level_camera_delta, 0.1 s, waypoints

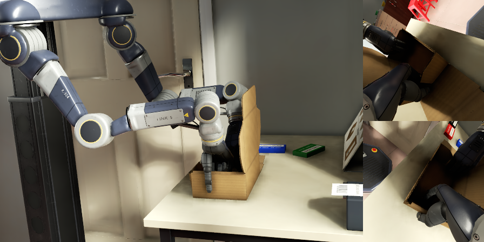R 48 468 1270, -12 94 -31, 32 33 89, 16, tips 15 31 124, 22 61 123, 4 63 123, -10 41 60, -22 40 55. L 154 476 1463, 30 95 0, 46 -15 87, 0, tips 18 -40 124, 21 -54 127, 3 -50 122, -10 -41 66, -22 -39 60. Base. Camera 498, -2 21 98, 100 7 0

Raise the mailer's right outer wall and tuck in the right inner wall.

R502502504500500500484t503525493i499492496m500489493r500501499l501500501 L501514503499500501501t500482492i501496501m502508496r500501501l501500500 B500500500
